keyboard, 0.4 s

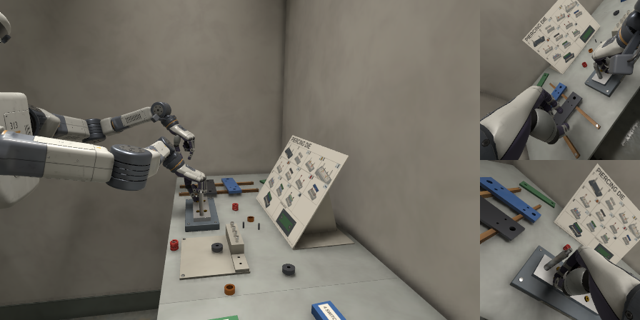R -160 378 1049, 5 100 2, 98 -6 17, 0, tips 14 40 124, 17 52 126, 7 44 73, -10 41 66, -21 39 59. L -235 263 1249, 0 100 0, -98 0 18, 11, tips 15 -28 124, 15 -66 125, 6 -43 74, -10 -40 66, -21 -39 59. Base. Camera 1209, 0 22 98, 100 0 0

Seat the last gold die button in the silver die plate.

R> a1 f18 thumb 0 3 -1 index 0 -3 -1 middle 0 0 -4 ring 0 0 -3 little 1 1 -3 L> a5 r3 s3 x1
